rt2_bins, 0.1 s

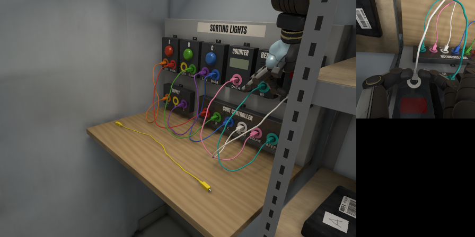R 896 -237 247, 39 8 -92, -11 99 4, 9, tips 0 -18 158, 30 122 159, 0 15 160, -30 126 156. Camera 255 -535 447, 57 71 -40, 79 -62 3

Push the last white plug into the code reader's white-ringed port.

0 129 128 128 128 128 128 255 128 128 128 128 128 128 128 128 128 128 128 128
